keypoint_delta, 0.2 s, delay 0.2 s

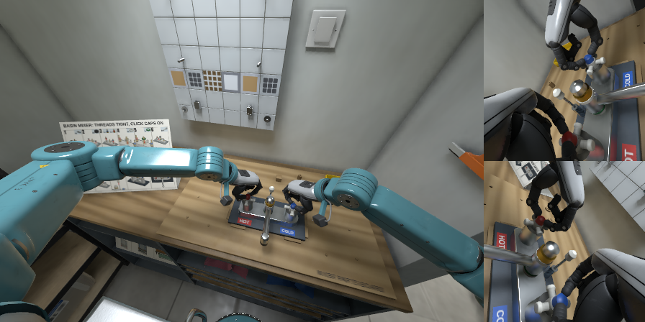R 170 468 292, 0 100 0, -52 0 86, 5, tips 17 32 107, 19 59 109, 6 45 62. L 19 467 330, 0 100 0, -86 0 -52, 5, tips 18 -33 107, 20 -60 109, 6 -45 63. Base. Camera 577, 0 67 74, 100 0 0

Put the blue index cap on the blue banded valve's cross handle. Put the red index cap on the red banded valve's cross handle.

R501498500501500496497500504t500497500i500503500m500500500 L500499499496500498504500502t499503500i497497500m500500500 B500500500
